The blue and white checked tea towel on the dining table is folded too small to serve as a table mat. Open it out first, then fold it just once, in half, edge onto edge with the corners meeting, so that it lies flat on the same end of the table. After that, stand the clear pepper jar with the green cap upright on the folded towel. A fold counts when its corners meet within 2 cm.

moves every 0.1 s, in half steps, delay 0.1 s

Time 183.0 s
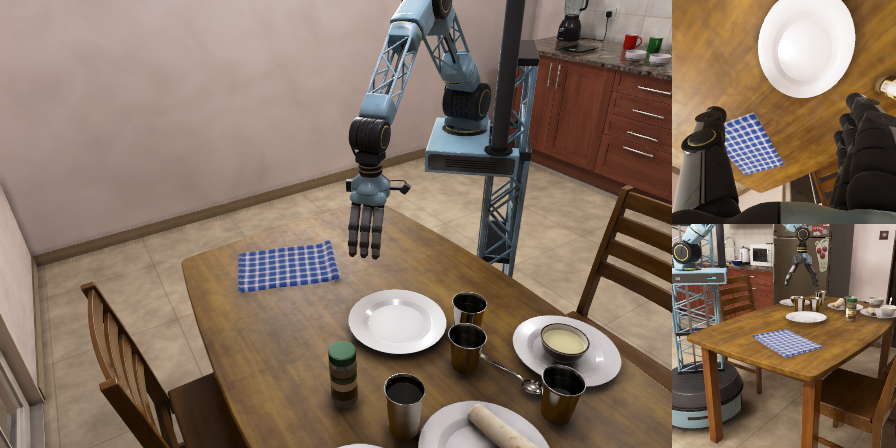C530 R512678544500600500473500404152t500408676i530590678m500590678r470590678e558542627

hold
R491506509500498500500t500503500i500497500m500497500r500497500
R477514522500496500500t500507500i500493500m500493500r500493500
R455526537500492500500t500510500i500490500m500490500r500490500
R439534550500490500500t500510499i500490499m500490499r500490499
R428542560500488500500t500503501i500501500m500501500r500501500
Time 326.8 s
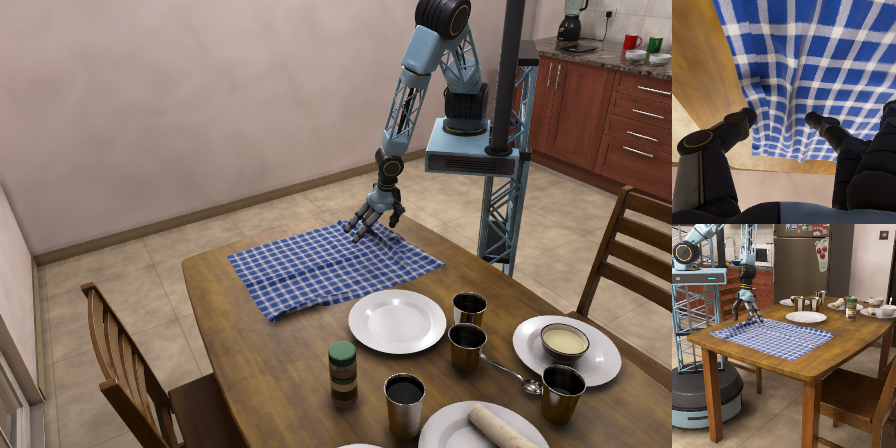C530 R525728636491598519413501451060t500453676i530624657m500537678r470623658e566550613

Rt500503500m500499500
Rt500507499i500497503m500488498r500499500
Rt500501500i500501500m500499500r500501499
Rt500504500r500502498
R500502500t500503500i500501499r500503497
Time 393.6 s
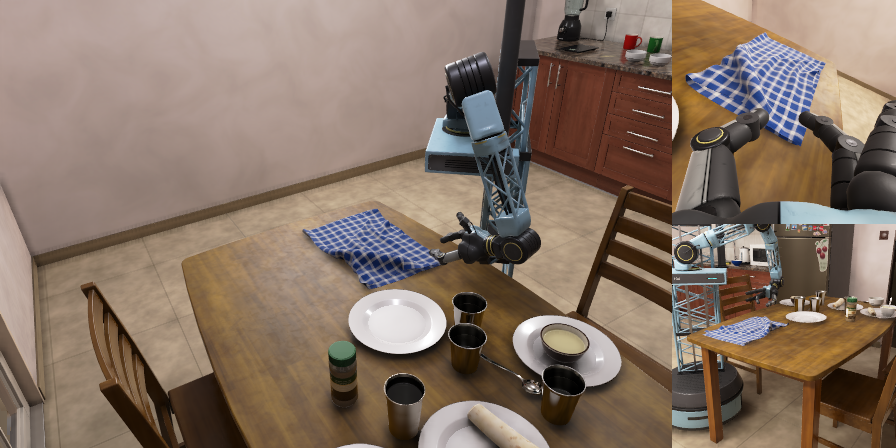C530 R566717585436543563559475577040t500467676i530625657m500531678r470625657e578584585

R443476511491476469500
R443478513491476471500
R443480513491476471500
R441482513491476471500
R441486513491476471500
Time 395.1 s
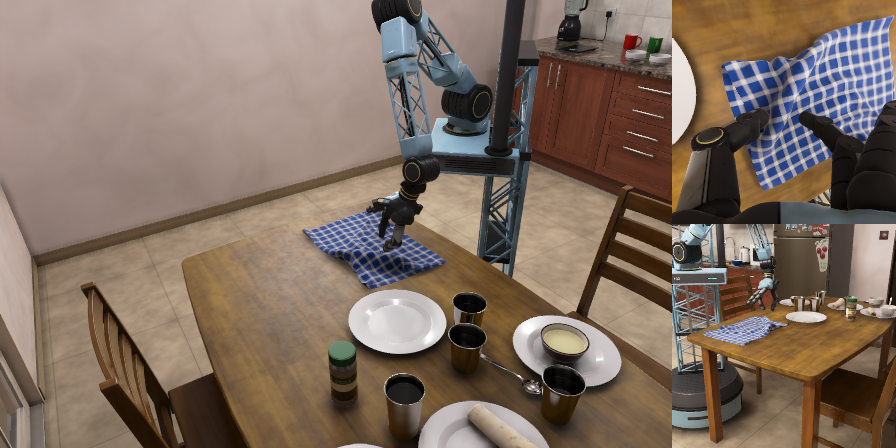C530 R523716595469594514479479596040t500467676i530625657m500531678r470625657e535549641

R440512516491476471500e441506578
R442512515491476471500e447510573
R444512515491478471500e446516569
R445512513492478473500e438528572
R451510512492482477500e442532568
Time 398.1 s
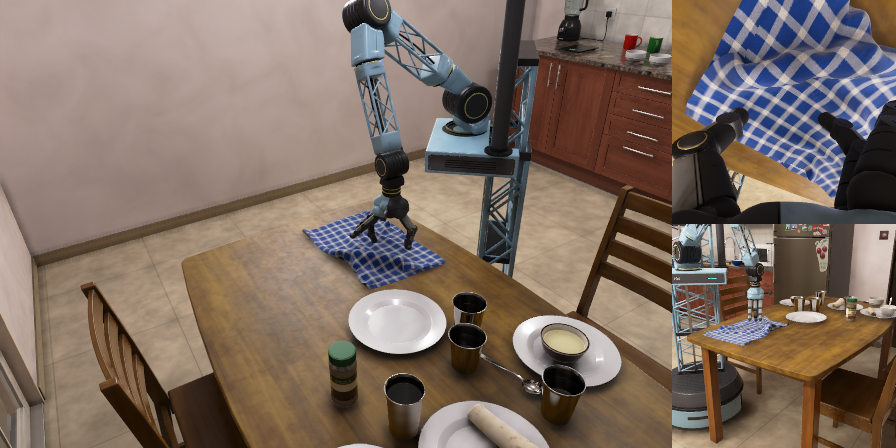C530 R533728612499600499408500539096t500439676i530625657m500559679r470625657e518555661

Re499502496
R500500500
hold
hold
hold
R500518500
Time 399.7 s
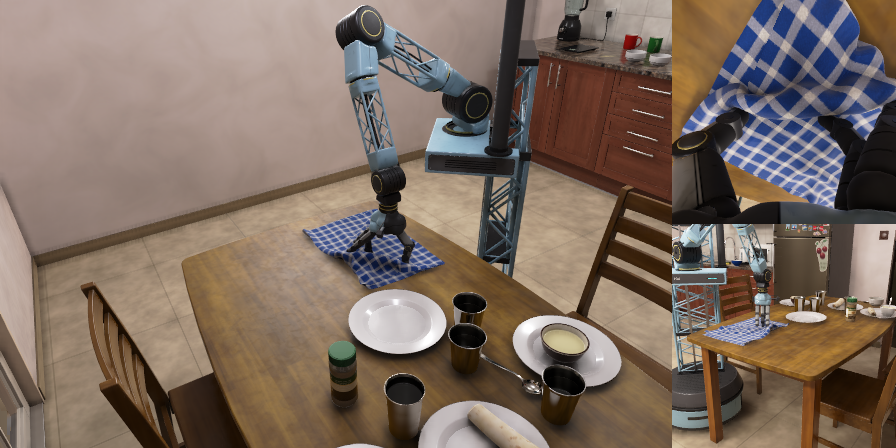C530 R528736599500600500409500542096t500439676i530625657m500559679r470625657e511566654

R473498468500518500500
R469498470500524500500
R467500471498524500500e499508492
R467500473498524500500
R466498475500524500500
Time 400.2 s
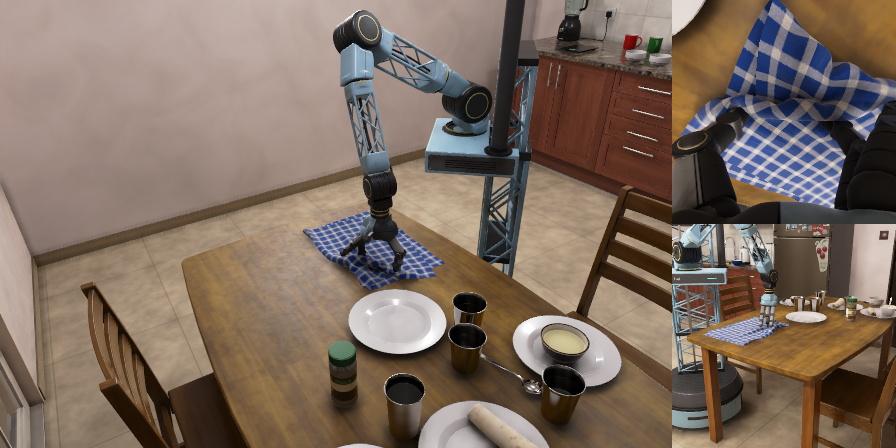C530 R520736591500600500419500558096t500439676i530625657m500559679r470625657e510569653

R466498477500524500500
R464500479500522502500
R466500479500522502500
R467500481500522500500
R465498481498520500500
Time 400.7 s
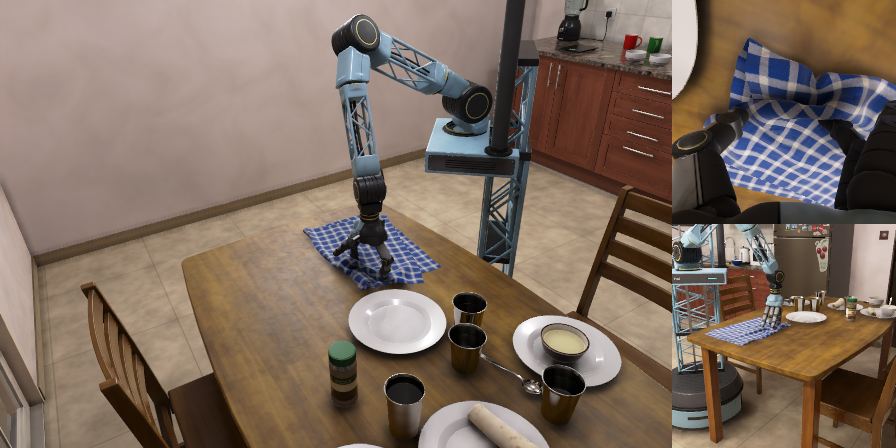C530 R511736586500600500432500574096t500439676i530625657m500559679r470625657e508572653

R467498483498520500500
R467498483500520500500
R467498485500520500500
R470492487500518500500
R478480489498514500500
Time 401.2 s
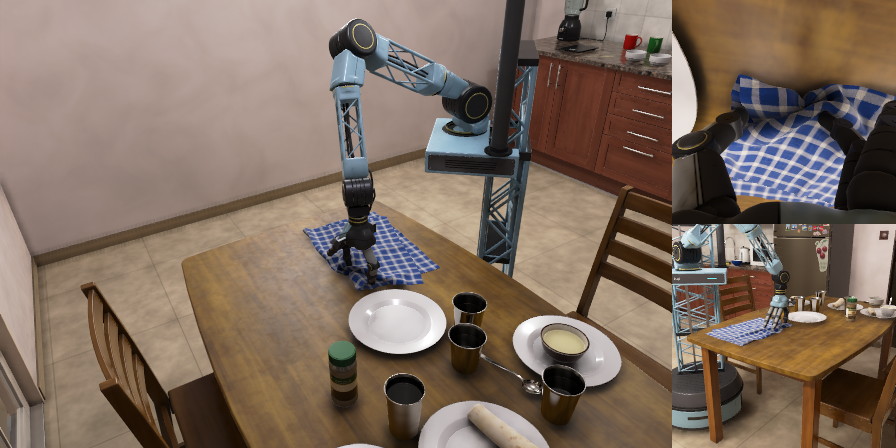C530 R503736582500600500446500584096t500439676i530625657m500559679r470625657e506575653

R487456494
R496438499500502502500e517458520
R500436500e519456519
R502450500e515468518
R500472502e506484513
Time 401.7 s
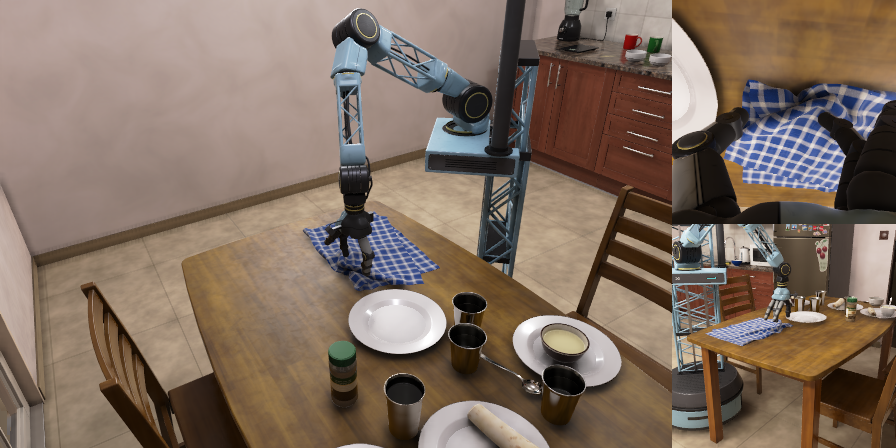C530 R501723581499600500449500586096t500439676i530625657m500559679r470625657e509567658

Re503494506
hold
hold
hold
R495504505509500505500
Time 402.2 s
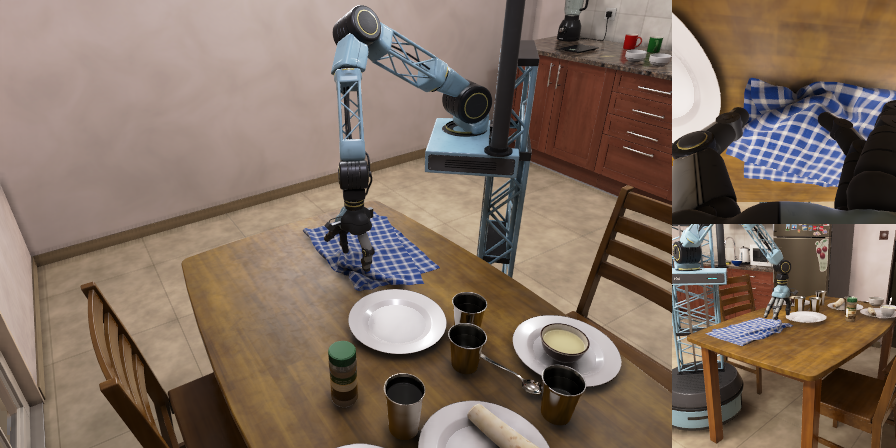C530 R501722581499600500449500586096t500439676i530625657m500559679r470625657e509566659

R491510507520500511500
R489514508529500518500
R489516510531500519500
R490518512529500518500
R491522509523500515500
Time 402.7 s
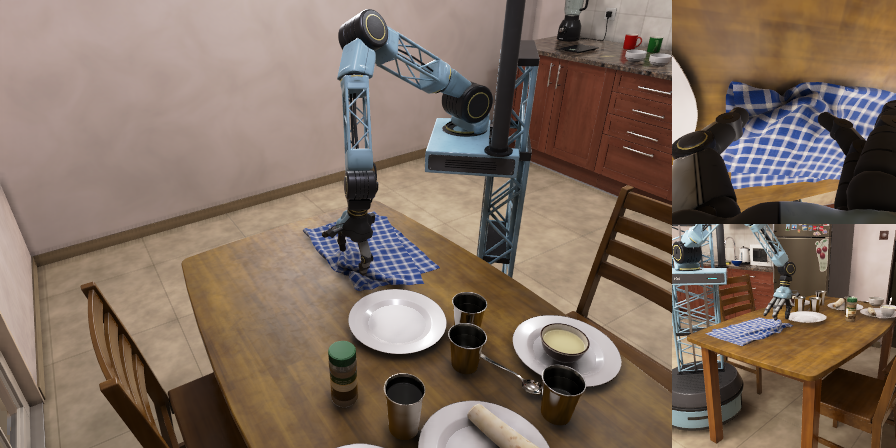C530 R499725584488597521450476583096t500439676i530625657m500559679r470625657e515568643

R497528509
R501530506
R501530508
R503526504
R502516502
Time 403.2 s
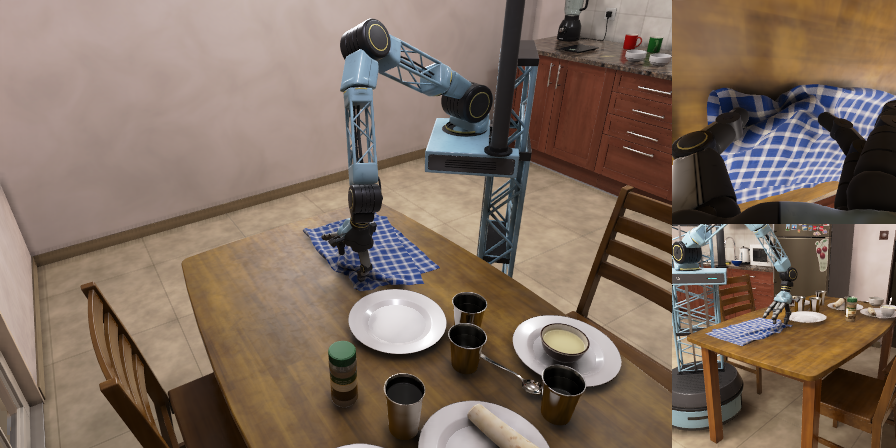C530 R498732586484595526451469582096t500439676i530625657m500559679r470625657e515573637

hold
hold
hold
R493500493
R484500488e501506492
R479500483
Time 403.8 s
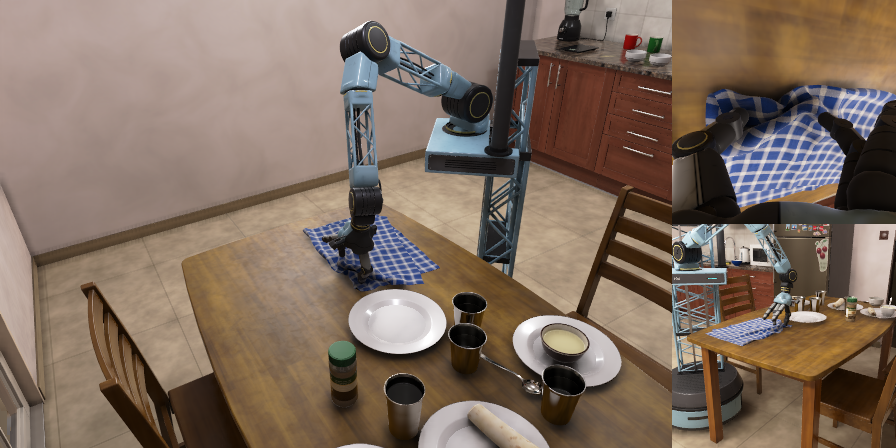C530 R497733585484595526451470582096t500439676i530625657m500559679r470625657e515574637

R479500483
R479498485
R480500487
R488498490
hold
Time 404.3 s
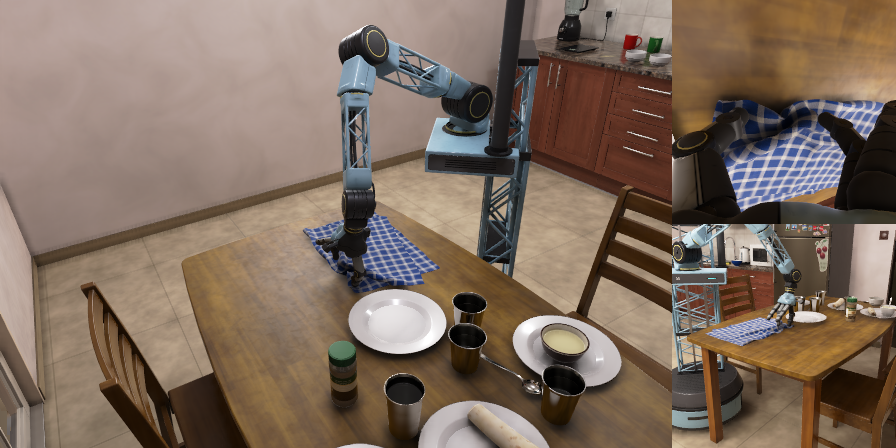C530 R492733581484595526451469582096t500439676i530625657m500559679r470625657e513577636

hold
R500500500
hold
R496500499
R491498493
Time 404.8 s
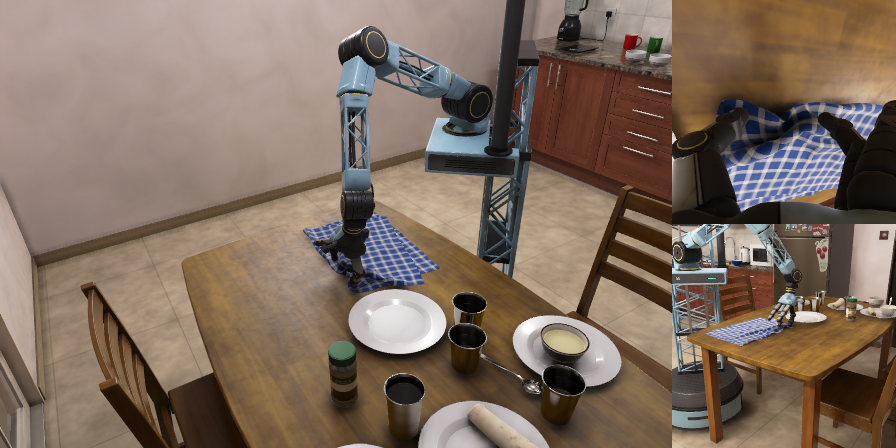C530 R492733581484595526451469582096t500439676i530625657m500559679r470625657e513577636

R489500492
R493504495
hold
hold
R504504497
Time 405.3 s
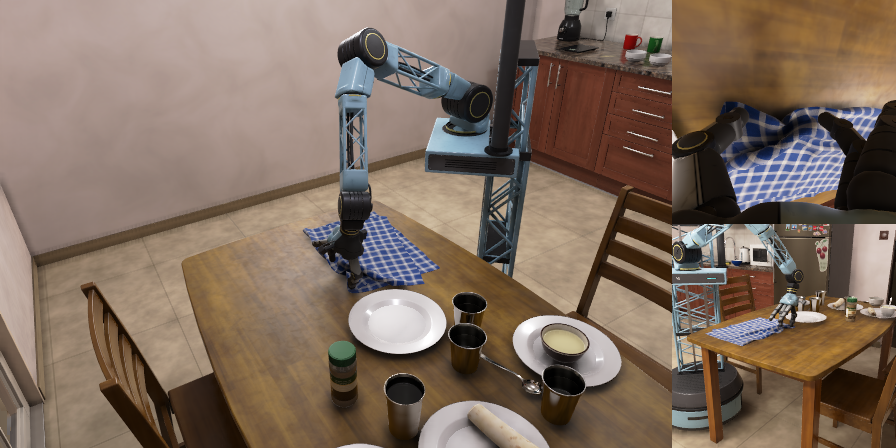C530 R490733579484595526451470582096t500439676i530625657m500559679r470625657e513578636

R506502489
R511502482
R513502478
R513502478t500498500
R511502480t500497500
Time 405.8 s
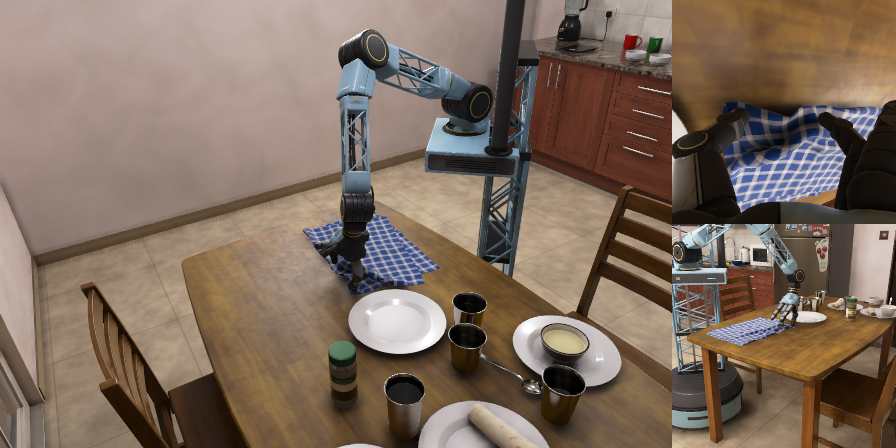C530 R493733575484595526451470582095t500441676i530625657m500559679r470625657e514579633

R510502484
Rt500496500
hold
Rt500496500
Rt500495500
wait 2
Rt500495500
hold
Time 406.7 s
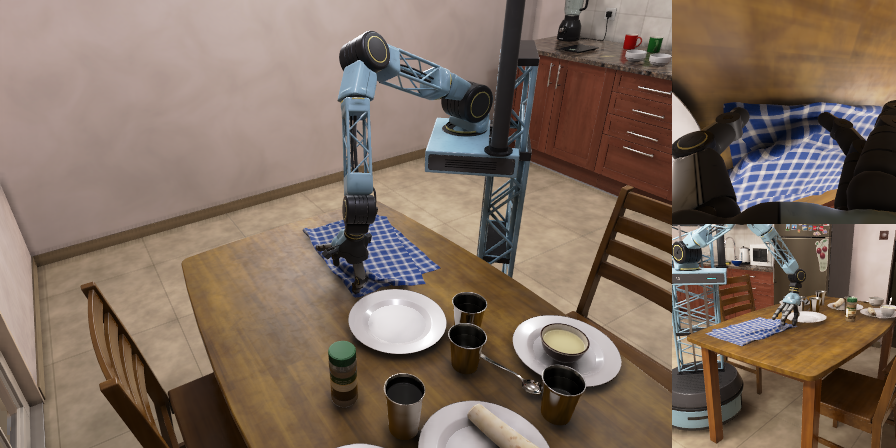C530 R494733573484595525451470582097t500439676i530625657m500559679r470625657e514580632

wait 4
R502482500
R504460499
R515442504t500499500
R530444510t500502500
R557460513t500503500e531454503
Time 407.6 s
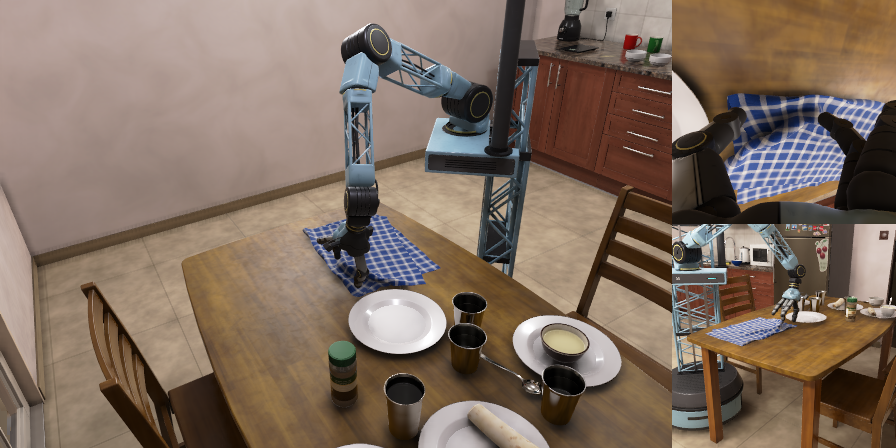C530 R497724574484595526451470582099t500436676i530625657m500559679r470625657e517573635

R580482520
R594496522
R597498523
R599498523
R601498523
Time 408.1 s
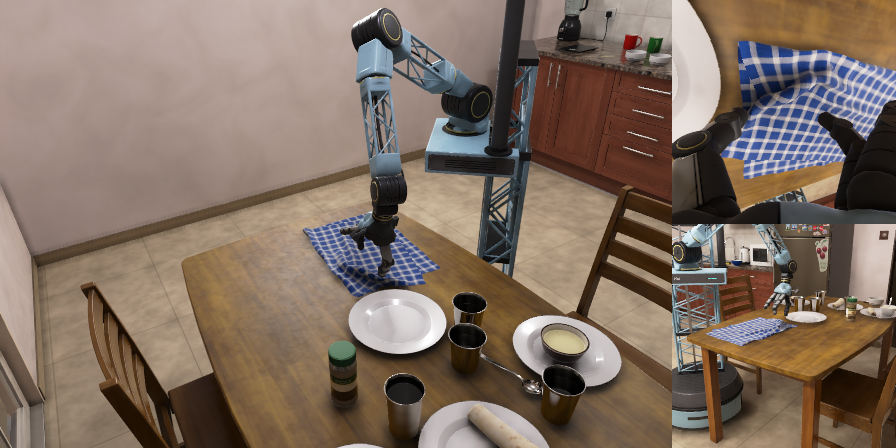C530 R519721579483595525451470582097t500438676i530625657m500559679r470625657e525564633

R599498523e539476480
R595500524
R584508521
R570518517
R549532513
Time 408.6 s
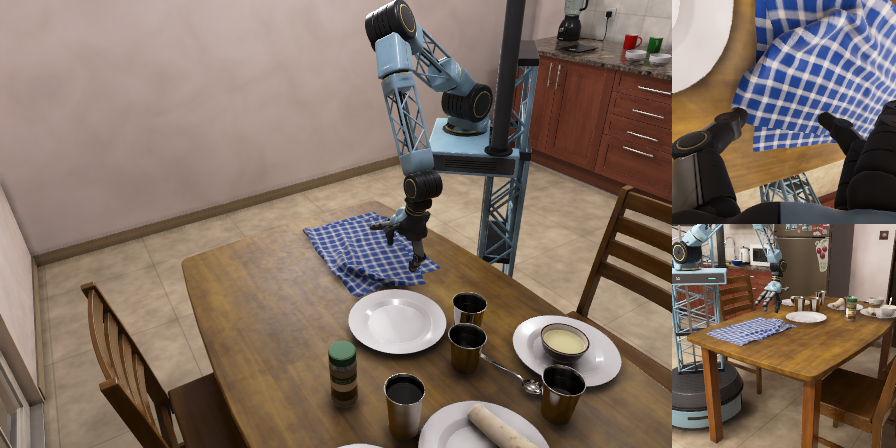C530 R541723584483595526451469582097t500438676i530625657m500559679r470625657e534560627

R534540509
R517542505
R508536501
R502528500
R500524502
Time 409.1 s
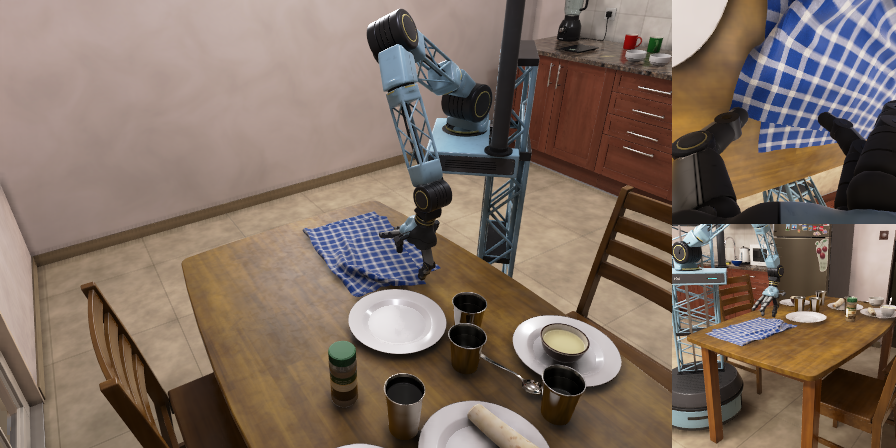C530 R546732585484595526451469582097t500438676i530625657m500559679r470625657e533566621

R500516502
hold
hold
hold
R511502506502498502500
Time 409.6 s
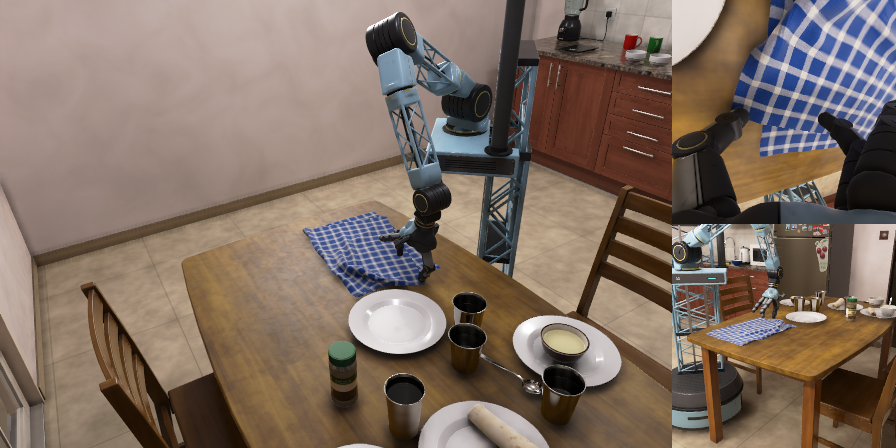C530 R546734585484596525451471582096t500440676i530625657m500559679r470625657e533567621

R522502511502494502500t500498500e520496485
R530502513502490502500
R530502513502490502500
R532502513504490501500
R532502513502488502500
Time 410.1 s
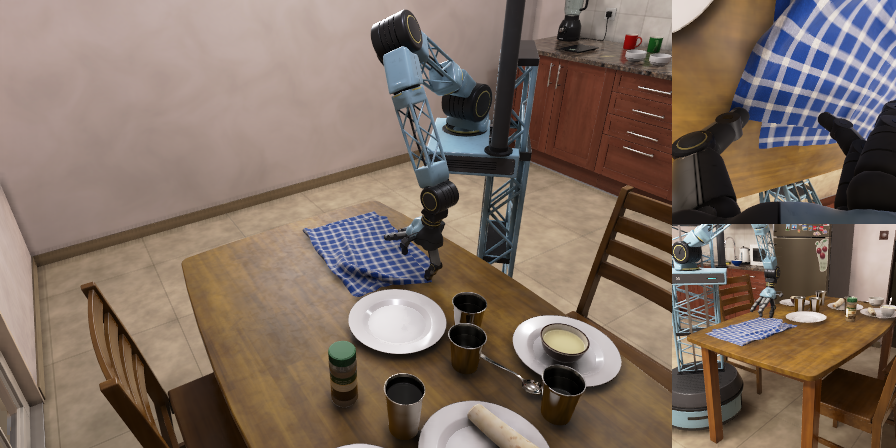C530 R552733588482595524446470579096t500440676i530625657m500559679r470625657e537565619

R533504515502488502500t500498500
R531504517502490500500t500497500
R531502517502490500500
R531502517502490502500
R531502517502490502500
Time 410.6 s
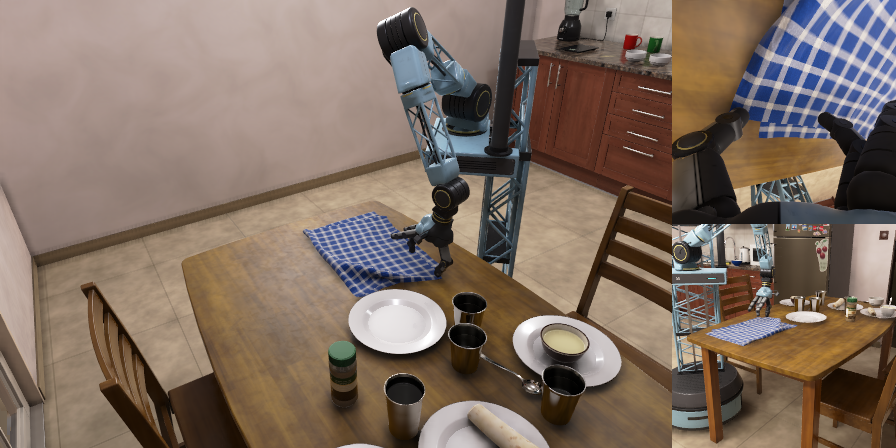C530 R559733591480595522440470574096t500439676i530625657m500559679r470625657e541563617

R527504516502492502500t500497501
R518504509502494500500
hold
Rt500496500
hold
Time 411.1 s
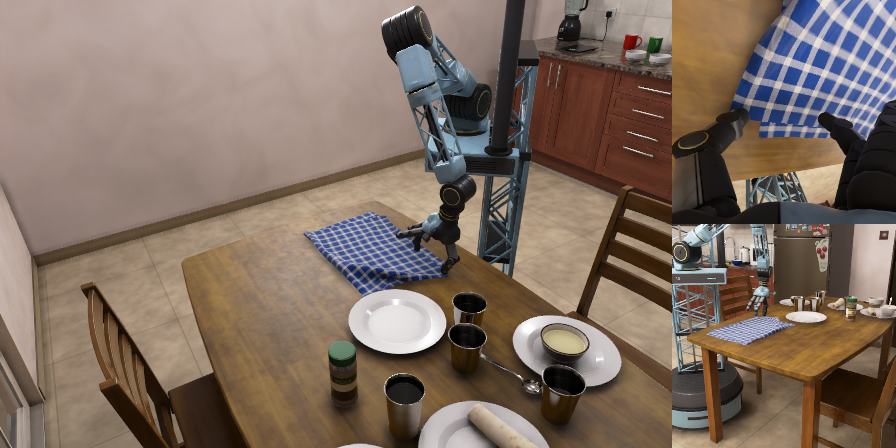C530 R563733593480596521437471572096t500440676i530625657m500559679r470625657e543563616

hold
R500504502
R503504508
R508502515502498502500
R512502522502496502500t500496500
R514502524502494502500
R514504524502494502500
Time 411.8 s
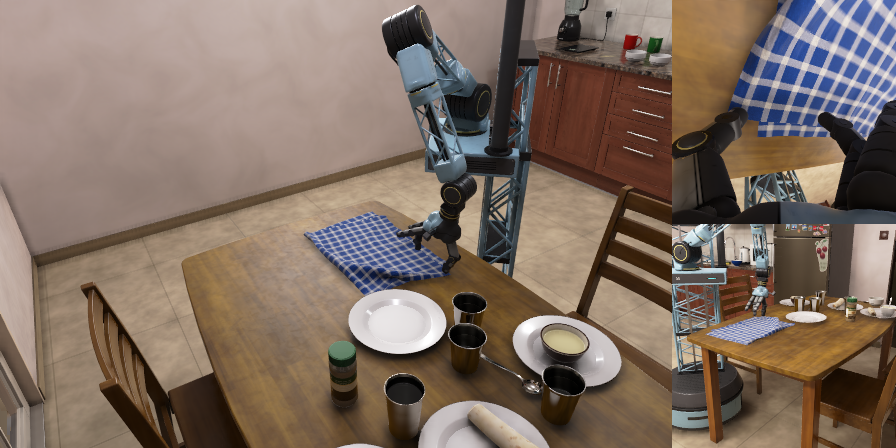C530 R565733596480596521436471571098t500437676i530625657m500559679r470625657e544562616

R514504526504494501500
R512504526504494501500t500499500
R512504526502494502500e520496489
R511504520503494504500t500500499e520498487
Rt500501500e512504488
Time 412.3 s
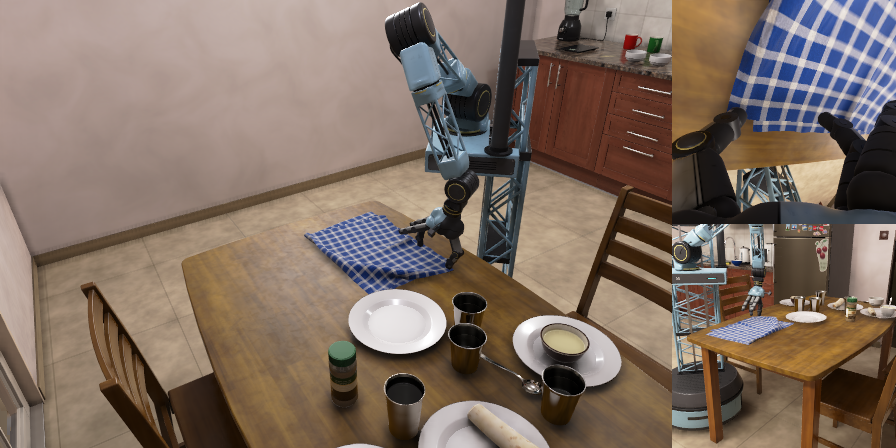C530 R568733601479596520433471568099t500437676i530625657m500559679r470625657e547560615

hold
hold
R498502502502500502500t500501500
R498492502
R498470502
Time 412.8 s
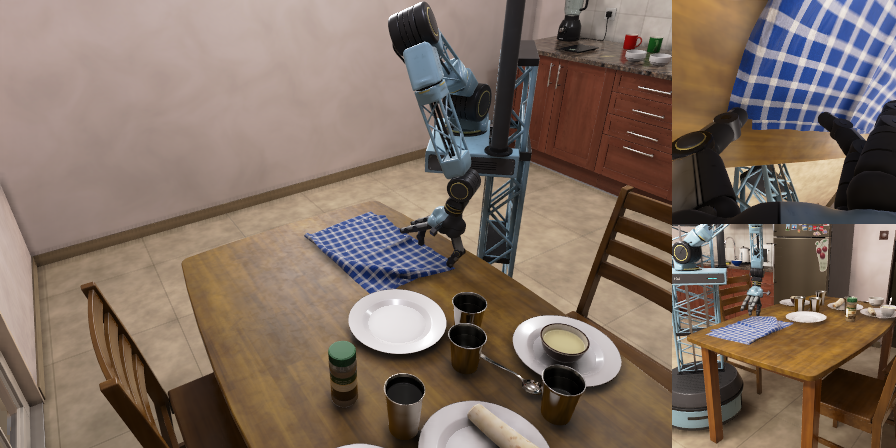C530 R568733602478595521432470567098t500438675i530625657m500559679r470625657e547560615

R493448509
R484440525
R469450547504502497500
R452470570509506493500
R439486587512508488500
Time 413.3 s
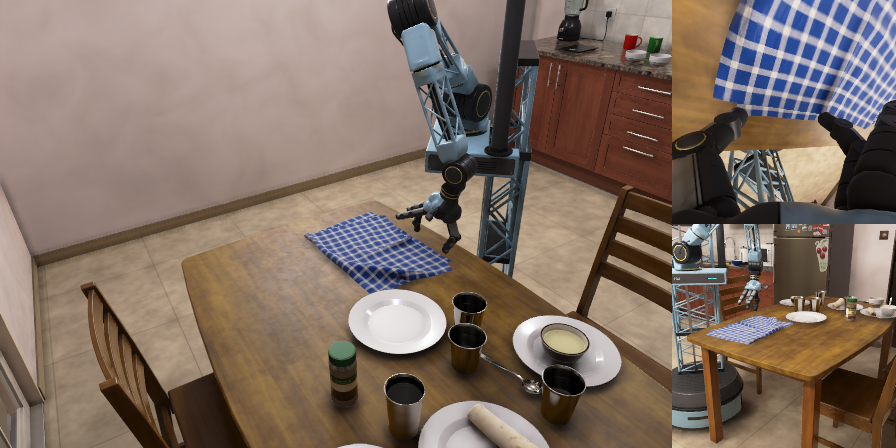C530 R563721610480595523433469567097t500438675i530625657m500559679r470625657e545549629

R432492594514510486500
R432490596514510486500e442490582
R434490597512510486500e448492583
R436494597512510486500e450496583
R439498601514510488500
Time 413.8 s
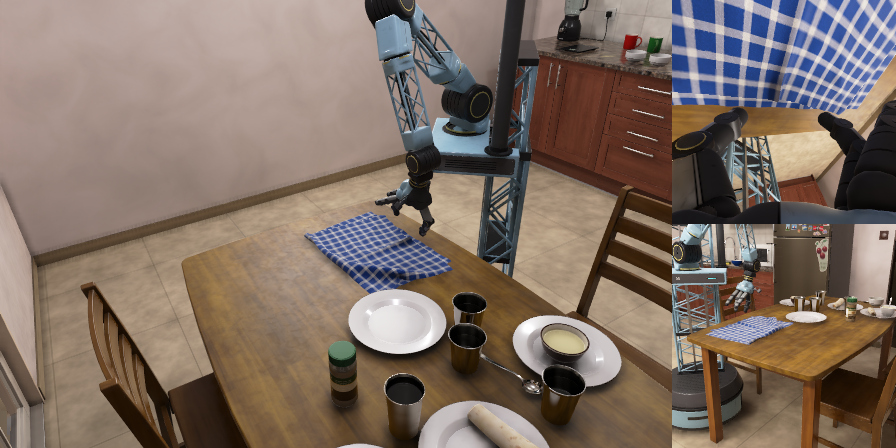C530 R547719635494594534434471569097t500438675i530625657m500559679r470625657e531546650

R443502604513510490500
R448504605507510495500
R454508606502508498500
R458510610500508500500
R462514609500508502500
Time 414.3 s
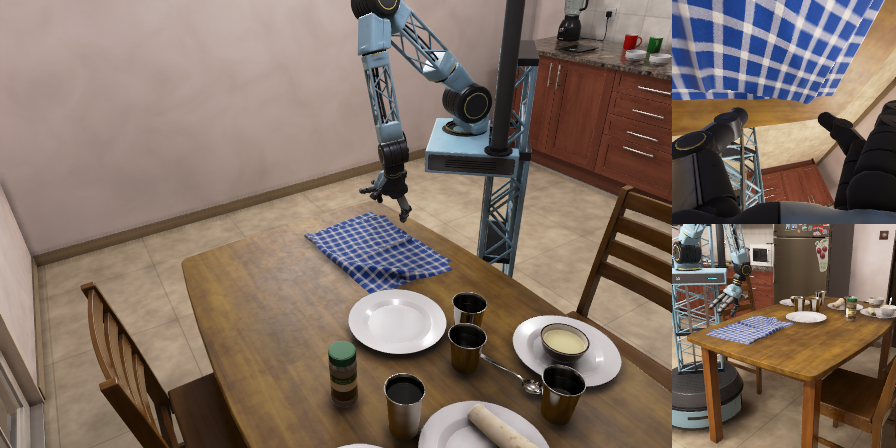C530 R534721662503592539438471573097t500438675i530625657m500559679r470625657e523546669

R465514611502508502500
R466514607500508502500e489500546
R467514602500508502500
R473512587500506502500
R478510568502504502500
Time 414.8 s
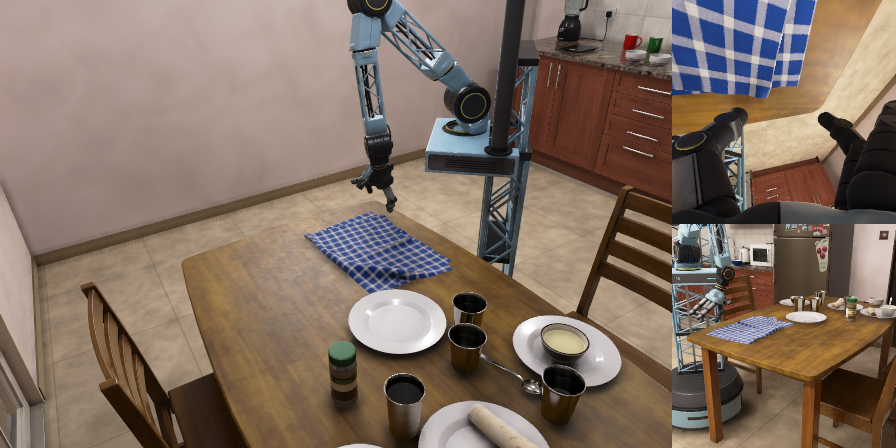C530 R526724688505592538444471577097t500438675i530625657m500559679r470625657e520546682

R486504543
R495502517
hold
hold
hold
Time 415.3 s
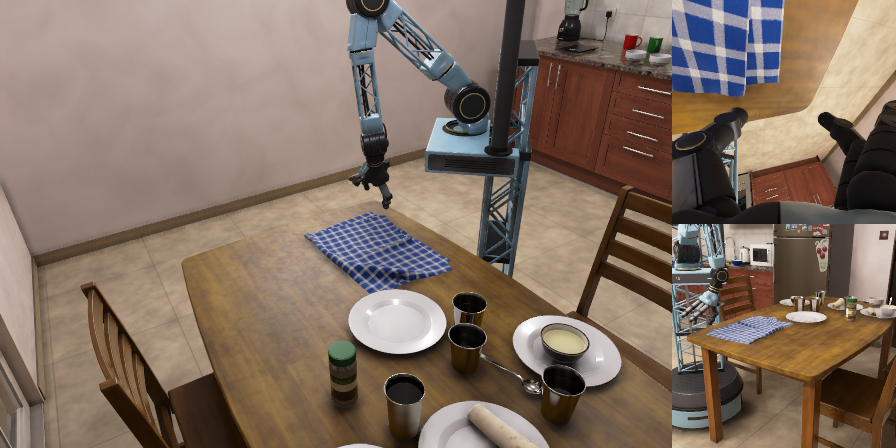C530 R525725693505592539444470577097t500438675i530625657m500559679r470625657e519547685

R493514497
R489528496
R489534496
R495528497
R500524498
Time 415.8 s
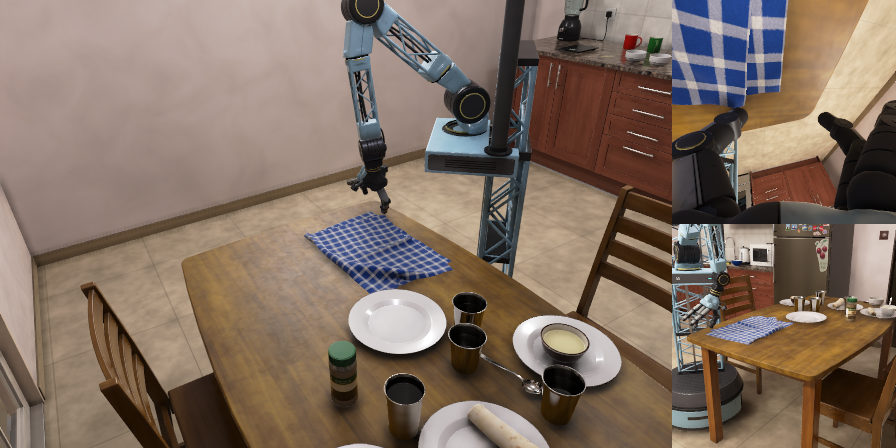C530 R523731693505592539444470577097t500438675i530625657m500559679r470625657e514552683

R500520498
R500514500
hold
Rt500500501
hold
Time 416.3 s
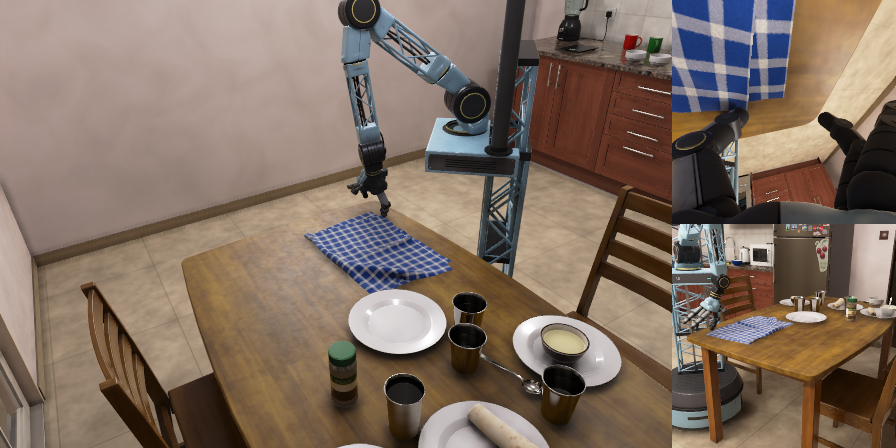C530 R523733692505592538444471578096t500439675i530625657m500559679r470625657e512555683

Rt500499501
R495502505
R488502512502498502500
R481500519504494501500
R477502524504492501500
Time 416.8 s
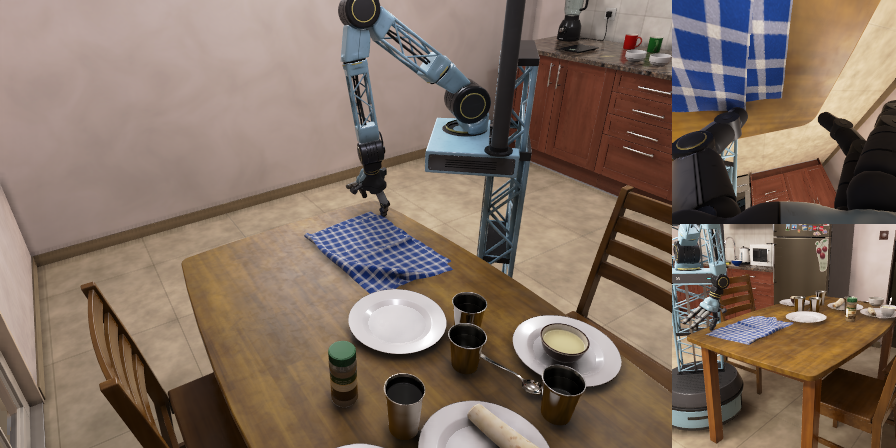C530 R521733694505592538443472577098t500437676i530625657m500559679r470625657e512554684

R477502524504492501500
R477502524504492501500t500502501
R475502524504492501500t500503501
R475502524504492501500
R475502524504492501500t500505500
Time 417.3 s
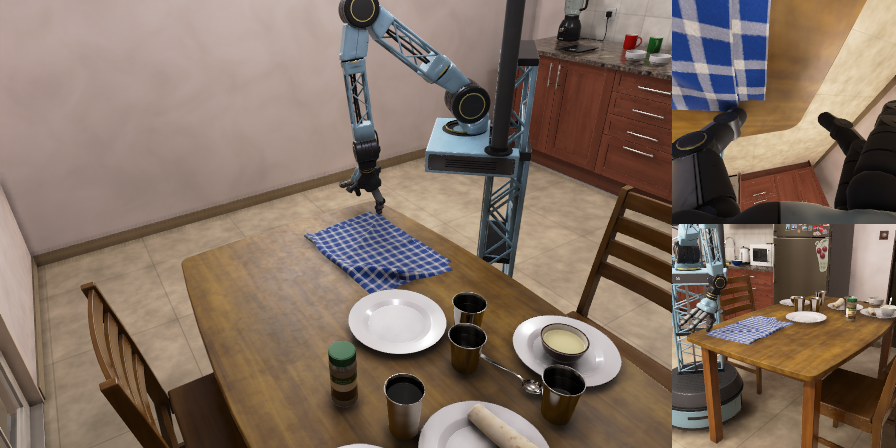C530 R516733699503592539437472572099t500436676i530625657m500559679r470625657e512554688

R479502521504492501500
R484502517
R491502509503496504500t500504500
Rt500503500
hold
